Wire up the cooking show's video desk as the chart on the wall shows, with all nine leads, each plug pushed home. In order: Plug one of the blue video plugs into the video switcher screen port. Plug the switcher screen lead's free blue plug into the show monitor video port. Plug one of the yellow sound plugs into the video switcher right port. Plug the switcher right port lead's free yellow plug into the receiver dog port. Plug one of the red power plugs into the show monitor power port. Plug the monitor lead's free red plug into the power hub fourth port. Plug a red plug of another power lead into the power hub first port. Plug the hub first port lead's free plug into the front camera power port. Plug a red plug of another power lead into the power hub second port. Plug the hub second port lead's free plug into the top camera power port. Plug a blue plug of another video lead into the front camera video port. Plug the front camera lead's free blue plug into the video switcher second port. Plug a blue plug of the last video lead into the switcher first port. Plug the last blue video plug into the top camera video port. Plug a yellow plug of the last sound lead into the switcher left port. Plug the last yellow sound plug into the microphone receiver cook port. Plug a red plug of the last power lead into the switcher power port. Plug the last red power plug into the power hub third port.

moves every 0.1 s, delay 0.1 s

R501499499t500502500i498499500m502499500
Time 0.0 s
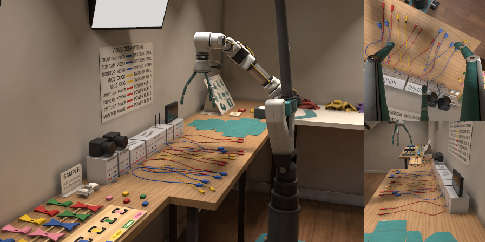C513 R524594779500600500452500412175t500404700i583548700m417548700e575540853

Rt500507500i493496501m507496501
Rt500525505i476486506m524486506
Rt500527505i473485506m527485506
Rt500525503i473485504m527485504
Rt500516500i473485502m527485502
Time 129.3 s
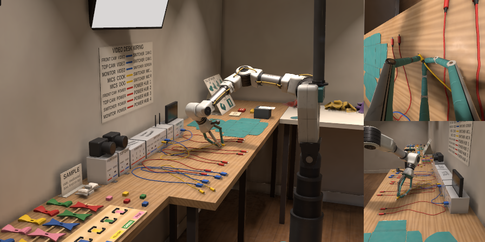C513 R555671867552576538438564455009t500482700i506504699m494504700e590575879

Rt500510498i499497500m500498499
Ri499495500m500496499
Ri497493499m501495499
Ri495491497m502494498
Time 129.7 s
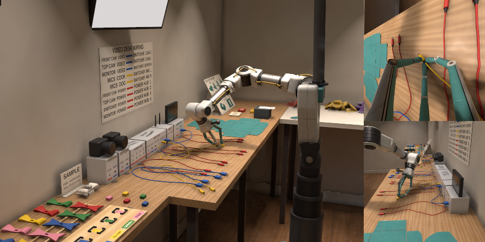C513 R555671867552576538438564455007t500487700i507506701m493504700e590575879

hold
hold
R500489499499498501500
R499477500498494502500
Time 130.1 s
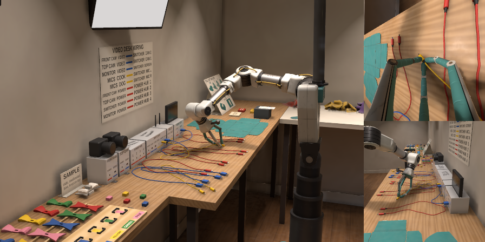C513 R554671867552576538438564455007t500486700i507504701m493502699e590575879

R494460502495481505500
R489449505492466508500
R482452508490453508500e532463526
R477462511491446506500e532470525
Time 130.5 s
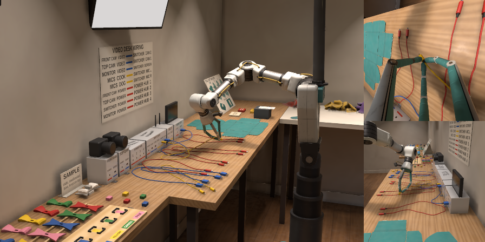C513 R551660869538582543447558438007t500486700i507504701m493502699e594568883

R472475514495442503500
R467484516500440501500
R465492517506440500500
R463496518510440501500e524500520
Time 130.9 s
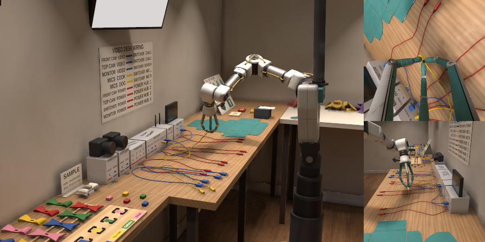C513 R539652875503585552495552415007t500486700i507504700m493502699e604560891

R461502519514441504500e528510525
R460507521517442508500
R460512522519445513500
R460518522520448518500e553564543
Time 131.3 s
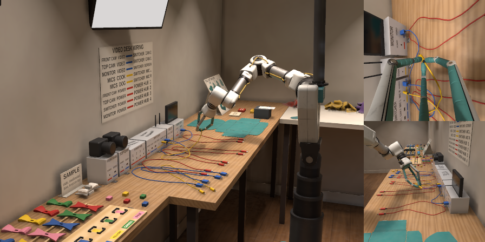C513 R523653882463576553542565437007t500486700i507504700m493502699e612561898

R460525521519454523500e556585540
R463532523518461525500e553590531
R472532520514473522500e538569517
R482530513510483516500
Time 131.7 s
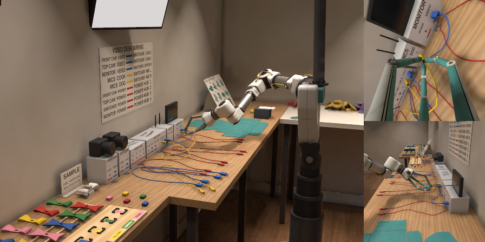C513 R507659888424553538547585475007t500486700i507504700m493502699e627583910

R490521505505491509500
hold
hold
hold
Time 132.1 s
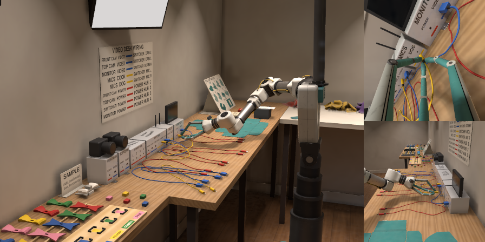C513 R503665890416543533540590485007t500486700i507504700m493502699e631595911

R500499500500500501500
hold
hold
hold
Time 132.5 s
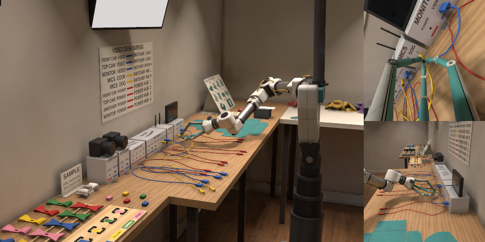C513 R503665890415542533539591485007t500486700i507504700m493502699e632595912

R497498500500499501500
R493498501501499501500
R492498502501499502500
R492499502
R494499501500499501500
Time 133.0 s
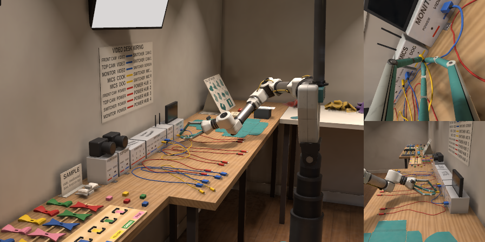C513 R501665891414541532538591486007t500486700i507504700m493502699e631596911

hold
R498498499
hold
hold
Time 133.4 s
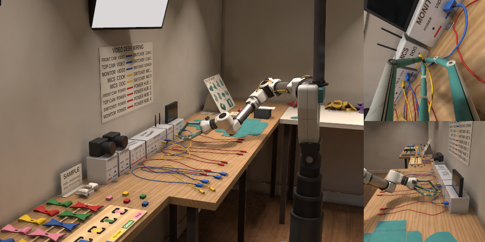C513 R499665891414540531538592486007t500486700i507504700m493502699e631596911

hold
R499499500
R497500500
R496500500
R495501499
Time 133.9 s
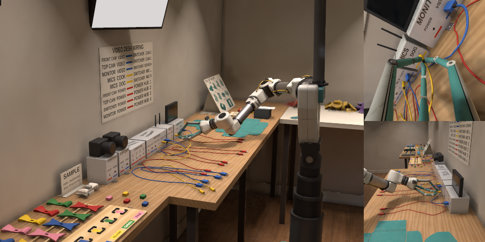C513 R498665892414540531538592486007t500486700i507504700m493502699e630596911

R496501498
R497500499
R498499499
R498497500
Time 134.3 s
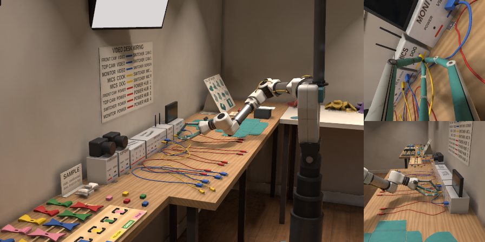C513 R497666892414540531538592486007t500486700i507504700m493502699e629597910

hold
R499497500
hold
hold
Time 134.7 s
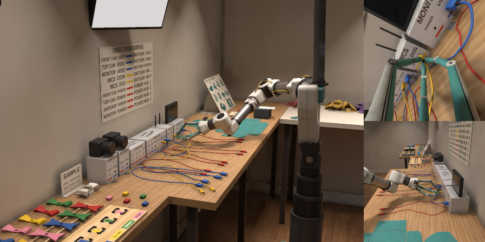C513 R496666892414540531538592486006t500486700i507504700m493501699e629596910

hold
Rt500505499i498499499m503503501
Rt500508498i497498498m505505501
Rt500510497m506505501
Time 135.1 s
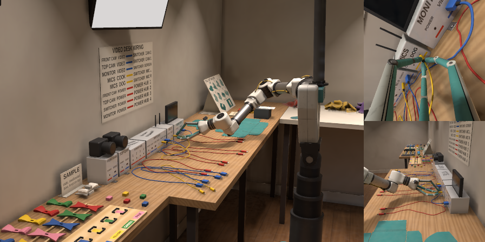C513 R496666892414540531538592486007t500487700i507505701m493504700e629596910

Rt500510496i496495497m506502499
Rt500508497i494492497m505497498
Rt500505498i493490496m502492497
hold
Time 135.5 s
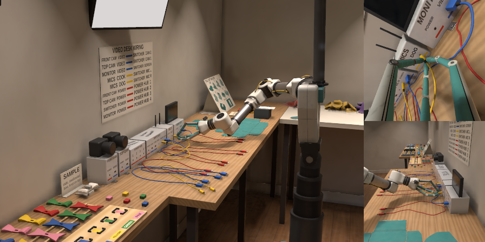C513 R496666892414540531538592486006t500492699i509507701m496508701e629596910

hold
Rt500499501i495498499m499496499
Rt500498501i492496498m499495499
Rt500498502i492496498m499494499
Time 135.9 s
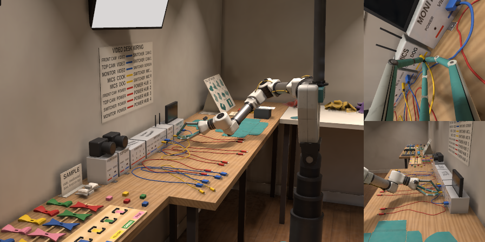C513 R496666892414540531538592486007t500488700i508505700m494504700e629596910

Rt500501501i491495497m501494499
Rt500504499i492495496m504496498
Rt500508497i494495497m508499498
hold
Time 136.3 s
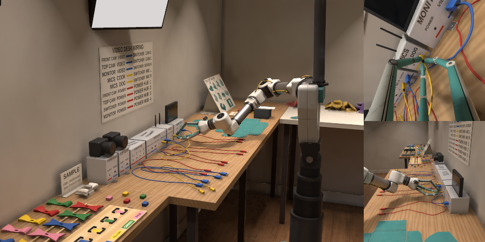C513 R496666892414540531538592486006t500486701i504504700m491500700e629596910

Rt500505497i502499499m506505499
R501499500t500507497i503497499m508505499
R500499501t500508497i501495499m509504499
R499498501i497493498m507499498
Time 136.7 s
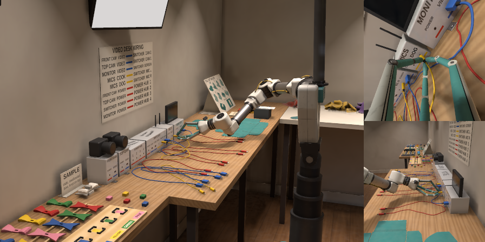C513 R496666892414540531538592486007t500490699i510505700m496507700e629596910

R498498500t500505500i491491497m503494498
R497498500t500503500i486490495m499489497
R497498500
Rt500499500i494499499m497496500
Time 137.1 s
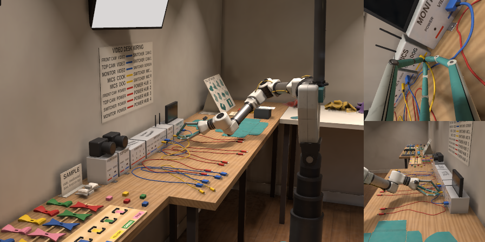C513 R496666893414540531538592486005t500489700i509503700m495504699e629597910

Ri493499498m499497500
Rt500502499i493499497m501498500
Rt500504499i492496497m504497500
Rt500506498i493495496m507497499
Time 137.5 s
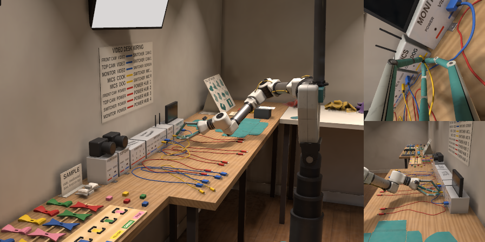C513 R495666893414540531538592486007t500487700i505505700m491503700e629597910

Rt500492499i506503499m495503500
Rt500488499i511506498m488507499
Rt500487498i510506497m489505497
Rt500494501i509505501m490505499
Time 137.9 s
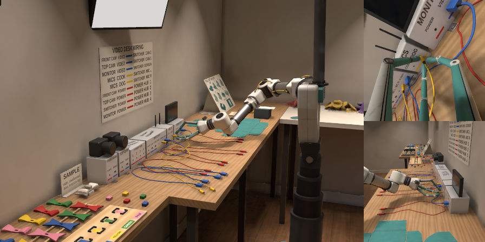C513 R495666893414540531538592486024t500478699i512509698m484508700e628597910

Rt500502501i504501502m498501500
Rt500505501i501499502m502500501
hold
hold
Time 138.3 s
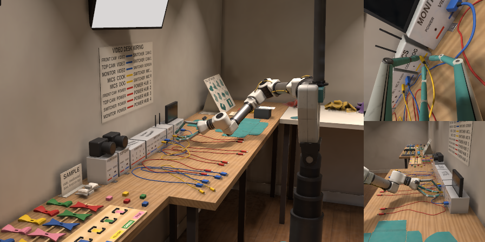C513 R495666893414540531538592486029t500479699i518511699m481510699e628597910

hold
hold
R505501497504501509500
R509503495507502516500
R510504494507502516500
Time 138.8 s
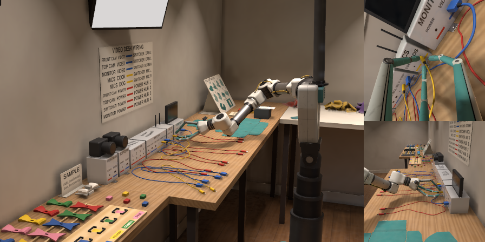C513 R496666893413536532534593488028t500479699i517510699m482510699e628597910

hold
hold
hold
hold
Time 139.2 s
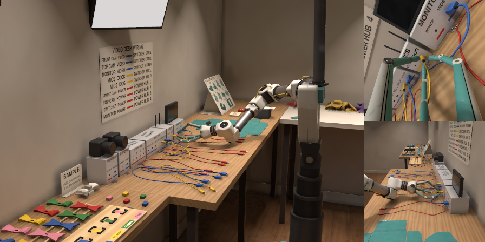C513 R497666892410524535523597492028t500479699i517510699m482510699e629605909

hold
Rt500515499i478487491m523487491
Ri477486490m524487490
Rt500515499i477486489m523487489
Rt500512498i480490489m520491489
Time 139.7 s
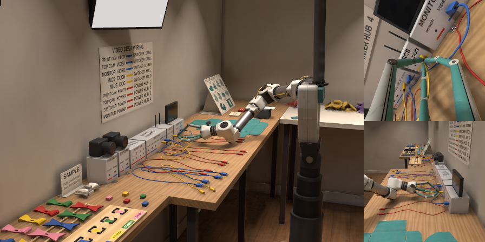C513 R497666892409524535523597492002t500491699i506502695m493501695e629605909

Rt500518496
Rt500519495m521490489
Rt500521493m523489488
Rt500523491
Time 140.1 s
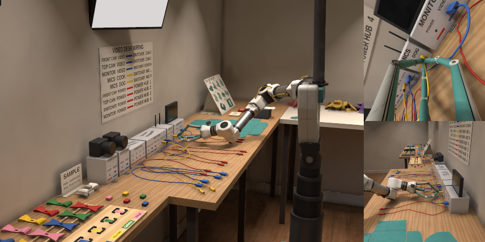C513 R497666892409524535522597492000t500495700i506504695m494503695e629605909

Rt500525489m523488488
Rt500525488
Rm522487488
Rm522486488
Rt500524488
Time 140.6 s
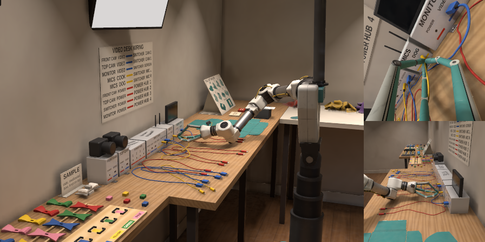C513 R497666892409524535522597492000t500496699i506505695m494504695e629605909

Rm521485488
R501498498
R501497498t500525488m521484488
R500496499
R499496499t500526488m521485488
R497497500
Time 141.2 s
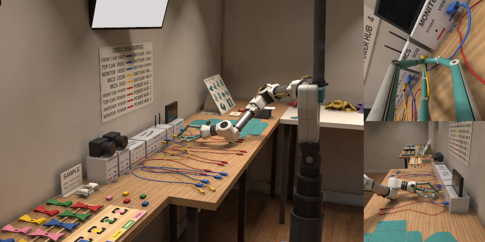C513 R497665892409524535522597492000t500496699i506505695m494504695e629605909

R495498501i479486488
R494498502i479485488
R493498502
R493498502t500525487e497497499
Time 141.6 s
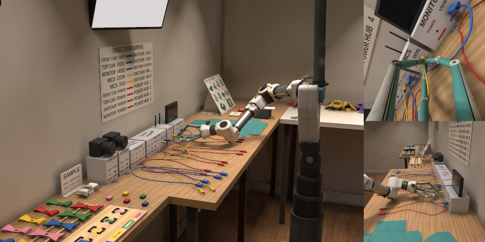C513 R496665892409524535522597492000t500497699i506505695m494504695e629605909

Ri480484488e497497499
hold
hold
hold
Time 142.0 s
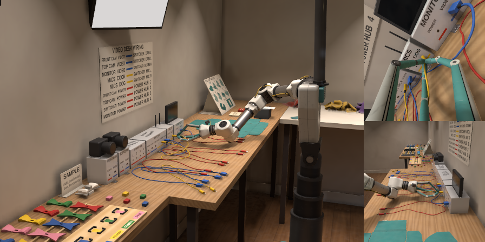C513 R496665892409524535523597492000t500497698i506505694m494504694e628604908

R496498503
R496498504
R495498504
R493498504
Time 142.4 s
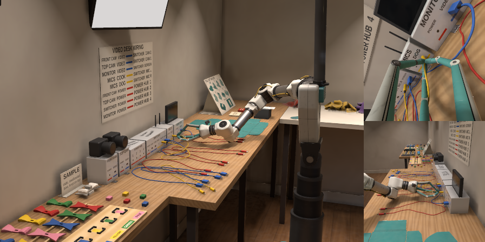C513 R496665893409524535523597492000t500497698i506505694m494504694e628604908

R492498504
R491498504
R491497505
R490497505t500502500
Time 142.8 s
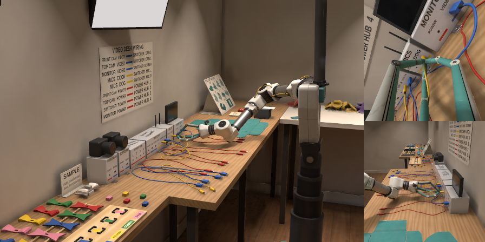C513 R495665893409524535523597492000t500497698i506505694m494505694e628604908

R489497506t500503500
R488497506t500505500
R488496507t500510498
Rt500515496
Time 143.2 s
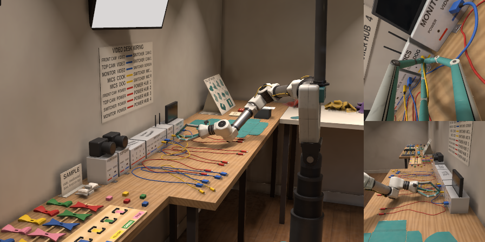C513 R494665893409525534523597492000t500494699i506502693m493502693e627604908

R491496506t500518494
R493497505
R495498504
R497498503
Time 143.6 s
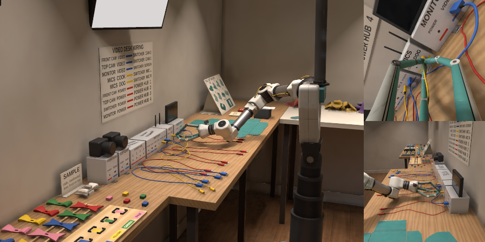C513 R494665893409524534523597492000t500495699i506503693m493503693e627604908

hold
hold
Rt500506497
R496498503t500509495
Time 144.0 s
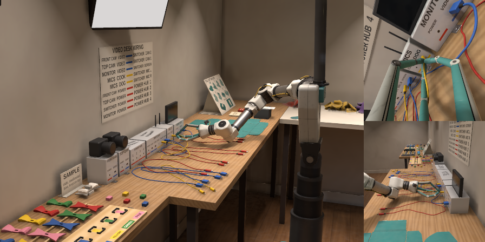C513 R495665893409524535523597492000t500495700i506503693m493502693e628604908

Rt500513492
Rt500518490i480489490m521489490
Rt500487499i515509502m488508500
Rt500487499i515510502m490508498
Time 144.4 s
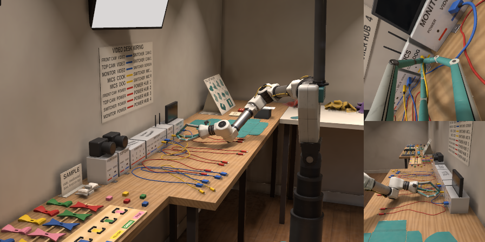C513 R494665893409524535523597492001t500492698i506501692m493500692e628604908

Rt500485500i517510503m489508498
Rt500480502i510506503m490506502
Rt500479502i501501503m498502505
R501498498t500486502i496499504m504499505
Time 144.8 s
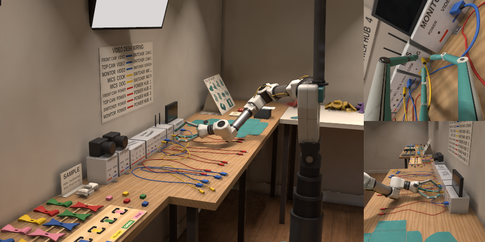C513 R493665894409524535523597492041t500468699i524512696m479510692e627604908

Ri494498503m505498505
Rm501500504
hold
Rm500501501
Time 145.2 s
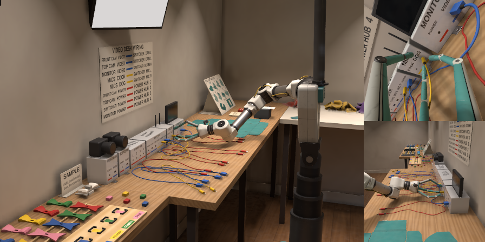C513 R493665894409524535523597492041t500459700i518510699m483510699e627604908

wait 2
R506489496498502497500
R512478494496505492500
R520467492491512484500
R526463491488519477500
R530465490484526472500
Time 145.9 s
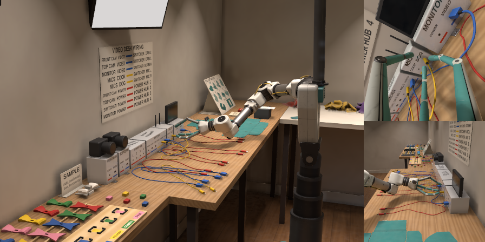C513 R497660894413532538529595486041t500459700i518510699m483510699e629599910

R536470491479534470500
R542474495475542470500
R549479498472549474500
R553484503471554479500
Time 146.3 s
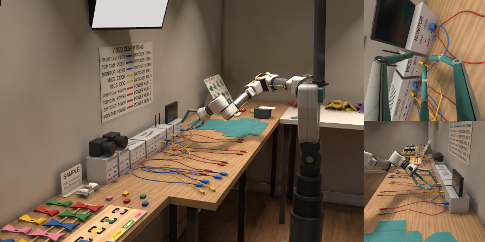C513 R509652893443564552545577454041t500459700i518510699m483510699e621585907

R556490508472557486500e491485494
R558494512473559492500
R560498516475561497500
R562501518477562500500
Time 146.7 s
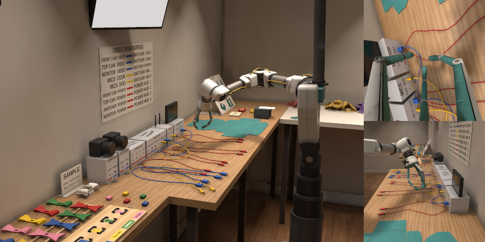C513 R529650896489587548515549414041t500459700i518510699m483510699e617580905

R563504520480563504500
R564506520483563506500e554507524
R565508519486563509500e567506525
R565509518489563510500e576506523
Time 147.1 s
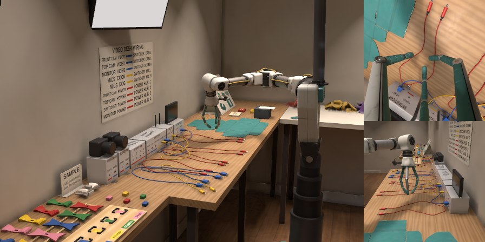C513 R550652901512596524452527416041t500459700i518510699m483510699e630582911

R564512516491564511500e582507519
R562515514494563511500e583510513
R557520512496559510500
R550523509498552508500
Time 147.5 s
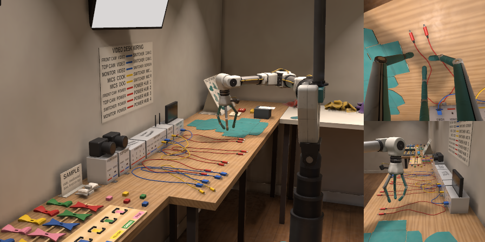C513 R571657906509599504406510467041t500459700i518510699m483510699e655584918

R537525505499539505500
R523523502500526503500
R511516500
hold
